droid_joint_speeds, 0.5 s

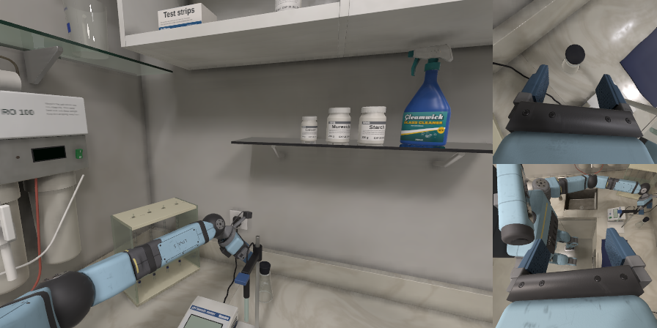R joints 100 40 -32 105 -44 89 -6, 362 -190 760, -13 84 -53, 99 17 2, 94. L joints 69 31 -65 54 -87 54 -38, 863 288 192, 46 -52 -72, -75 -67 0, 80. Torso joints 433. Camera 155 32 650, 92 34 -18, 35 -94 0

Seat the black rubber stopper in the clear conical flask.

[0.00, 0.00, 0.00, 0.00, 0.00, 0.00, 0.00, 0.00, -0.03, 0.24, 0.02, 0.30, 0.02, 0.05, 0.09, 0.14, 0.000]
